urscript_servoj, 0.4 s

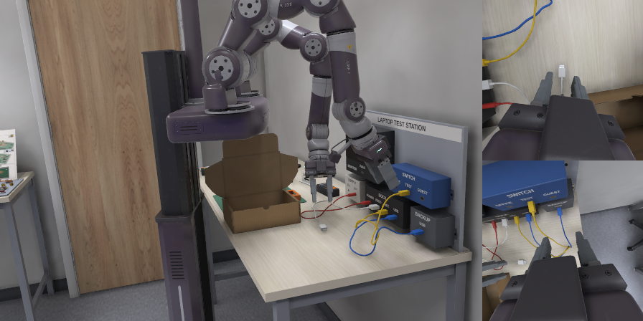R joints 6 30 45 100 -31 -23 6, 458 -183 211, 44 16 -88, 34 -94 0, 51. L joints -14 43 62 82 -62 -31 -15, 306 27 97, 1 -46 -89, -100 -4 1, 39. Torso joints 906. Base. Camera 219 -1294 540, -12 97 -22, 99 11 -7
servoj([0.0981, 0.5226, 0.7775, 1.7526, -0.5362, -0.4095, 0.1044]) # right
rq_move(117) # right
servoj([-0.2369, 0.7588, 1.0868, 1.4378, -1.0745, -0.5351, -0.2544]) # left
rq_move(150) # left
set_torso([0.906])
set_base([0.000, 0.000, 0.0000])

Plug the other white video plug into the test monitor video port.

servoj([0.0983, 0.5230, 0.7770, 1.7526, -0.5370, -0.4092, 0.1051]) # right
servoj([-0.2560, 0.7749, 1.1069, 1.4076, -1.0195, -0.5400, -0.2579]) # left
rq_move(139) # left
set_base([0.000, 0.000, 0.0002])
